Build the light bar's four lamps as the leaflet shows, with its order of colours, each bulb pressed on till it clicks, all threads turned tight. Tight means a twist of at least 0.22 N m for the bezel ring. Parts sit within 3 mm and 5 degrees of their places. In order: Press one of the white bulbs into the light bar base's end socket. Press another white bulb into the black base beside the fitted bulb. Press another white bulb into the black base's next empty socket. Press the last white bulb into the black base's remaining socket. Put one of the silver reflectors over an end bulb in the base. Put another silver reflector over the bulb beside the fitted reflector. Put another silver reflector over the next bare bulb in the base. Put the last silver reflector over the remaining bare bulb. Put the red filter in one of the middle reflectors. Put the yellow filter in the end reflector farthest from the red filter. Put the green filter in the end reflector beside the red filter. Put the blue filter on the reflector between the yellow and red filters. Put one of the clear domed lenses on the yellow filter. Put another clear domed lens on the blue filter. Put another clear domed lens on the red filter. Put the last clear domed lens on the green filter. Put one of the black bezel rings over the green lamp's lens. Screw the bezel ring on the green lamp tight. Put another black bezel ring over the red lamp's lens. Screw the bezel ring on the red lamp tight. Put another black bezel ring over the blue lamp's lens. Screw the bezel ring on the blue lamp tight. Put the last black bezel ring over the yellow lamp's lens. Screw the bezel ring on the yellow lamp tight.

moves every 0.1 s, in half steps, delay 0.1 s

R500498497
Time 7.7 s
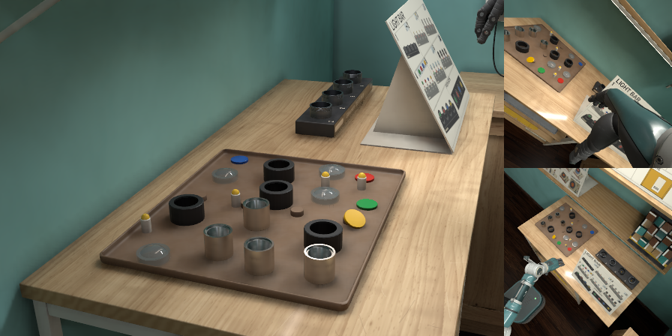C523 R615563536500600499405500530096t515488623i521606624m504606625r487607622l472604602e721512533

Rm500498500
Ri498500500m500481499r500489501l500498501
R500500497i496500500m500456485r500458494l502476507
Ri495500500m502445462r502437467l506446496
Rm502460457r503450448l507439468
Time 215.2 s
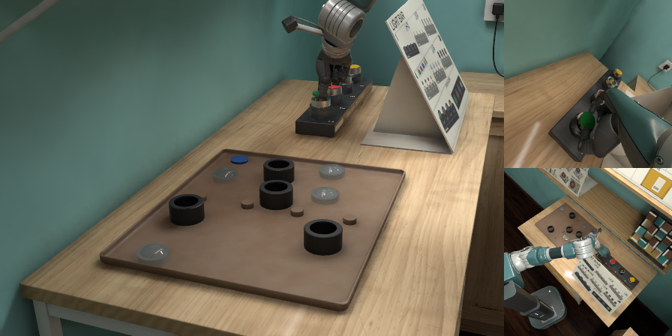C523 R535607597485599502512500599019t516524607i517569608m506545563r490543556l478542551e594497580

R502508499t500504498
R502506499
R504502498
R506500498
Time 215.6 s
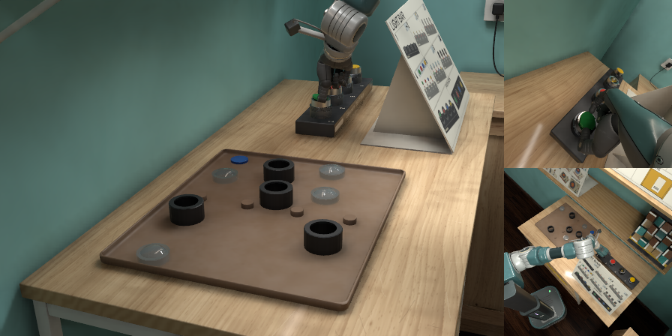C523 R535608597484599502512499599019t516524607i517569608m506545563r490543556l478542551e593498580

R506500499
R504500500499500494500
R502500499499500487500
R499500498500500485500
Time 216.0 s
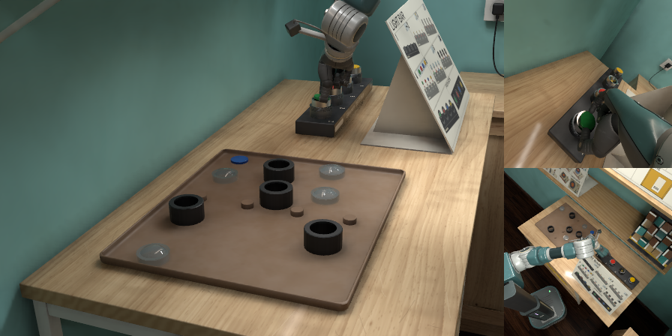C523 R536609598488599502512499599019t516524607i517569608m506545563r490543556l478542551e592498580

R498500496500500485500
R498500496500500489500
hold
hold
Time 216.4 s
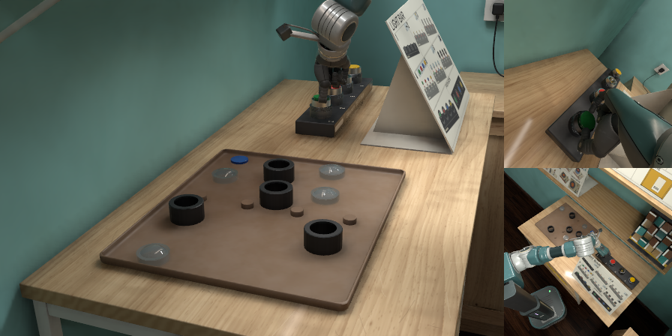C523 R536609598496600502512499599019t516524606i517569608m506545563r490543556l478542551e590498579

Rt500503499i500496499
Rt500501500i500499500
Rt500499500i500501500
Rt500498500
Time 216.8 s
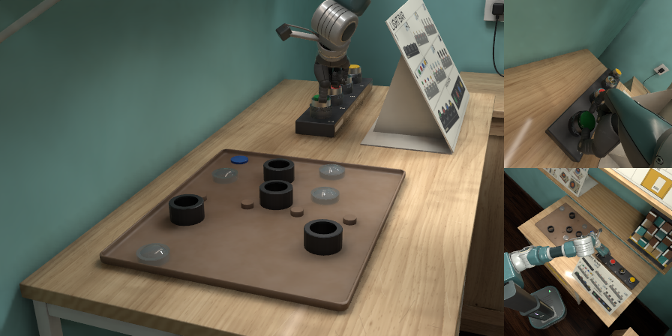C523 R536609598496600502512499599019t516524606i517570608m506545563r490543556l478542551e590498579

Rt500497500i500503500
Rt500497500i500503500
Rt498494500i499507500m500499502r500499501l500499501
Rt498494501i499507500m500499505r500498504l500499504
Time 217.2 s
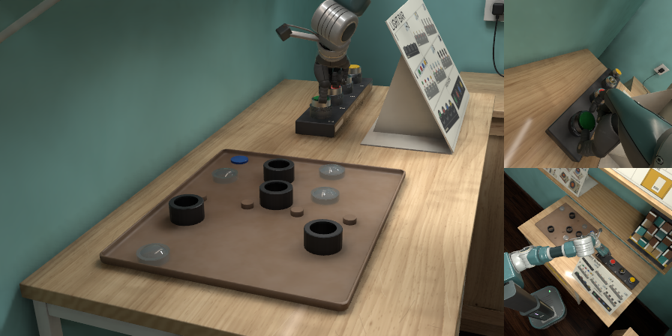C523 R535609597496600502512499599025t515520606i517573608m506545563r490543556l478541551e590498579

Rt500496500i499504500m500500506r500499503l500499503
Rt502499500m500500506r500499506l501499506
Ri500499500m500500506r500499505
Rt501501500m500499505r500499505
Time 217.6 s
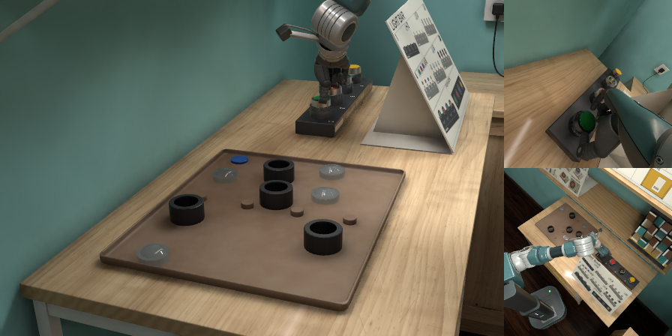C523 R535609597496600502512499599029t516516607i516577608m506544571r490541563l479540558e590498579

Rl500500502
Rr500500502
hold
R501496497500498500500
R494482492500492500500
R486470482502484499500
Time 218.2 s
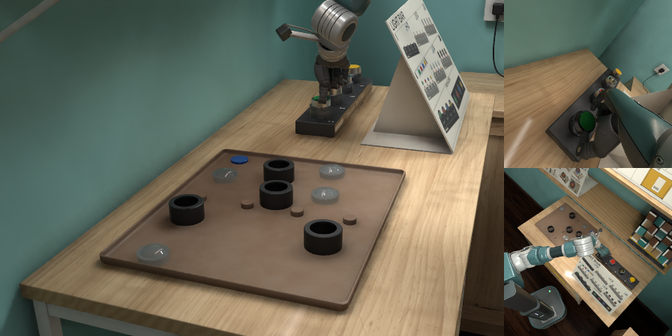C523 R535608597496600502510499599028t516517607i516577608m506544574r490540566l479540559e591498579

R466474462501474497500
R447488442501468497500
R433502431499464498500
R429510426499464498500
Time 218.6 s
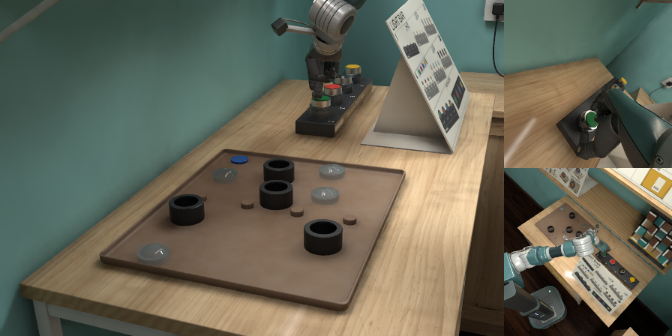C523 R527604589497600501491498600028t516517607i516577608m506544574r490540566l479540559e588498577

R429516426500464500500
R431518425502464499500
R431518427502464499500
R430520428499464498500
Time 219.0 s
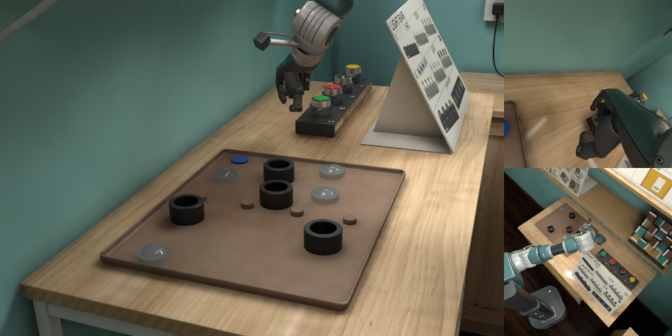C523 R512608574498600501466498594028t516517607i516577608m506544574r490540566l479540559e578505574

R430522428499464498500
R432526429500464500500
R438530433500464500500
R447534442500466500500
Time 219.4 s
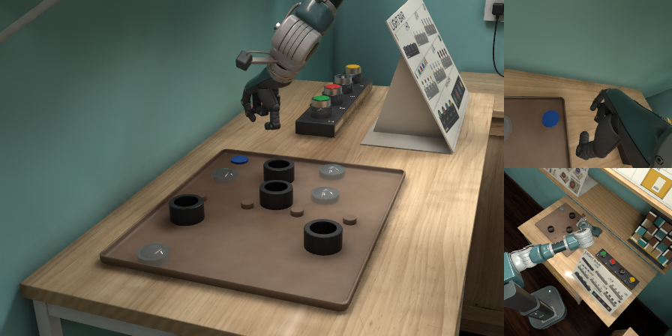C523 R497613559500600500442500582028t516517607i516577608m506544574r490540566l479540559e569513569

R463534459500472500500
R479532476500480500500
R494518492500490500500
hold
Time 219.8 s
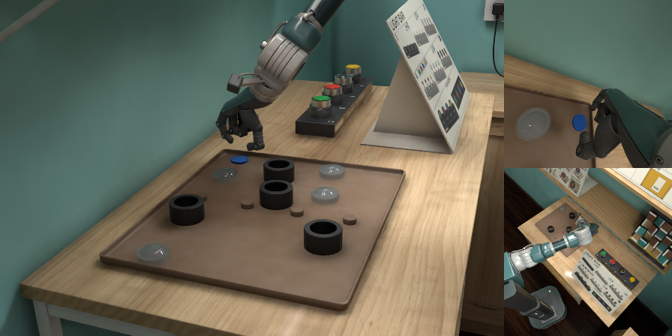C523 R490620552501600500428500570028t516517607i516577608m506544574r490540566l479540559e565519566

hold
hold
hold
hold
R504506498
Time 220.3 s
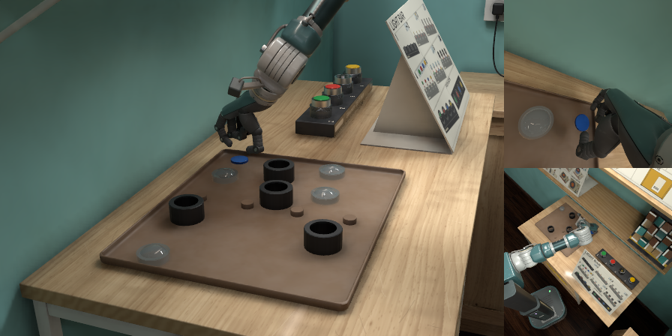C523 R490620552500600500428500570028t516517607i516577608m506544574r490540566l479540559e565518566

R504512498
R504520498
R502524499
R502522499
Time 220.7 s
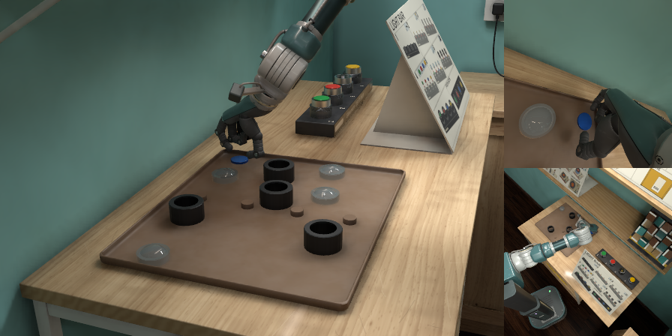C523 R490624552500600500428500570028t516517607i516577608m506544574r490540566l479540559e564520565

R503516501
R504508498
hold
hold
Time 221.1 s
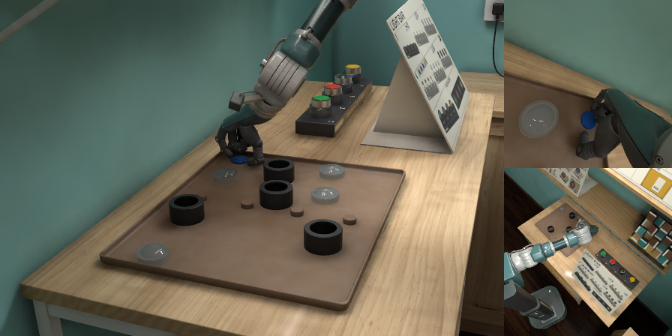C523 R490627552500600500428500570028t516517607i516577607m506544574r490540566l479540559e563522564

R503500501
R503502501
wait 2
Rt500506500i500495500
hold
Ri501495500
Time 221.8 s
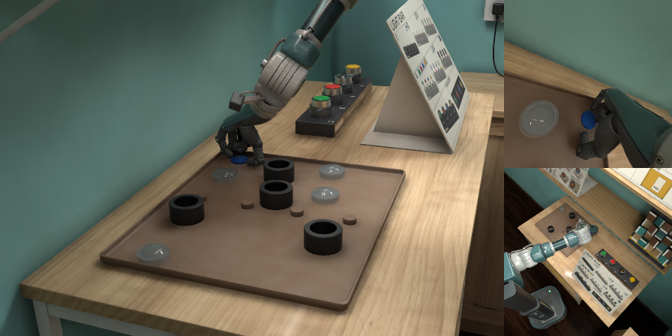C523 R490627552500600500428500570025t516519607i516575607m506544574r490540566l479540559e563522564

Ri501495500
hold
Ri500495501
Rt500498500i499500500
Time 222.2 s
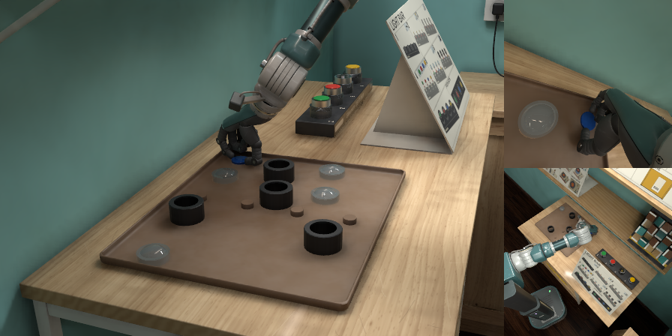C523 R490627552500600500428500570019t516523607i517569608m506544574r490540566l479540559e563522564

Rt500502499i500497499m500500499r500500499l500500499
Rm500500497r500500497l500500498
Rt501504499i501496499l500500497
Rt501504499i501495499m500500497r500500497
Rt501505499m500500497r500500497l501500498
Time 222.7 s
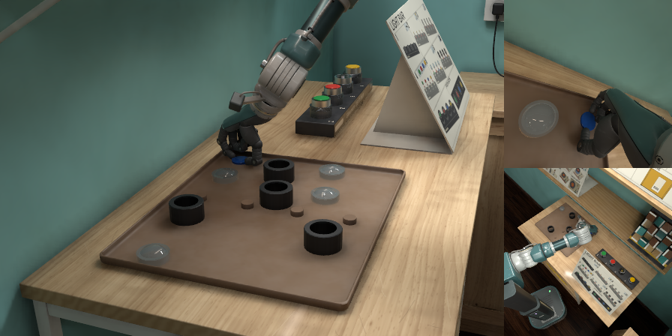C523 R490627552500600500428500570018t517523606i517569607m506544571r490540563l478540557e563522564

Ri500494499m500500497l501501498
Rt500506498i501493498m500500497r500500497l501501498
hold
R502498499t500508497i501491497m500500497r500501498l500500498
R502490499
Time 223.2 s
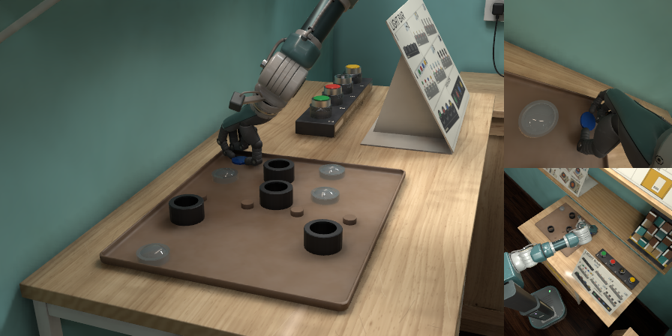C523 R490627552500600500428500570018t517523607i517569607m506544567r491540559l479541554e563522564

R504476500500504500500m500500497r499501498l500500498
R507464501500510500500
R517450510500520500500
R533434525500530500500m500501499r500501498l500501499e528472525
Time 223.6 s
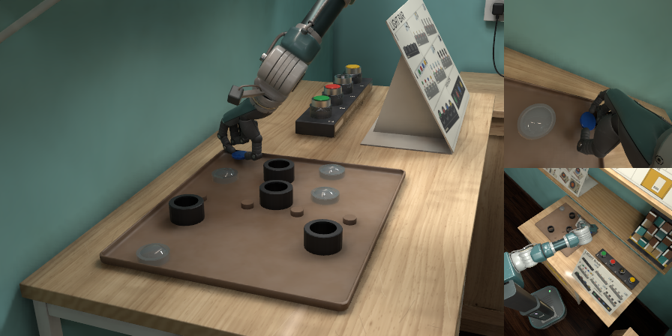C523 R491622552501600500432500573018t517523607i517569608m506544564r490541558l479541552e565518566

R554430540500534500500
R573440553500536500500
R584454564500536500500
R589466568500536500500
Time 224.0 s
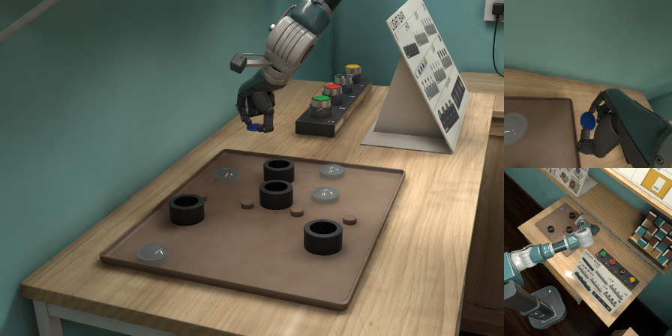C523 R502609561500600500452500588018t517524607i517569608m506545563r490542556l478542551e575508573

R591476569500536500500
R591482569499536498500
R591488569499536498500e550470520
R591492569499536498500
